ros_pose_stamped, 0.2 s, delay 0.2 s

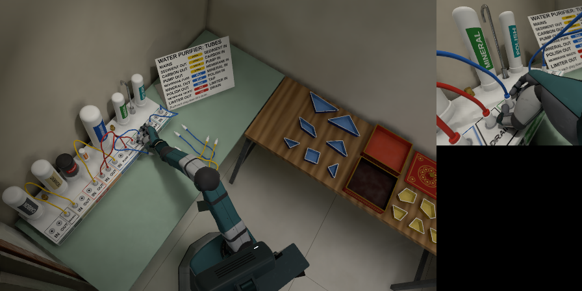R 790 93 58, 58 59 -56, 75 -66 9, 15, tips 19 26 107, 17 68 108, 7 43 66. Base. Camera -12 351 1580, 32 -33 -89, -56 -82 11
pose: {position: {x: 0.7904, y: 0.0931, z: 0.0579}, orientation: {x: -0.797, y: -0.381, z: -0.442, w: 0.156}}
gripper: {position: 0.0146}
thumb: {thumb_x: 0.0186, thumb_y: 0.0262, thumb_z: 0.1074}
index: {index_x: 0.0171, index_y: 0.0680, index_z: 0.1079}
middle: {middle_x: 0.0068, middle_y: 0.0434, middle_z: 0.0659}
base: {forward: 0.0000, left: 0.0000, turn_left: 0.000}

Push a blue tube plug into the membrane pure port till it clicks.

pose: {position: {x: 0.7859, y: 0.0879, z: 0.0627}, orientation: {x: -0.799, y: -0.377, z: -0.442, w: 0.154}}
gripper: {position: 0.0158}
thumb: {thumb_x: 0.0176, thumb_y: 0.0252, thumb_z: 0.1064}
index: {index_x: 0.0166, index_y: 0.0693, index_z: 0.1076}
middle: {middle_x: 0.0058, middle_y: 0.0438, middle_z: 0.0732}
base: {forward: 0.0001, left: 0.0000, turn_left: 0.001}
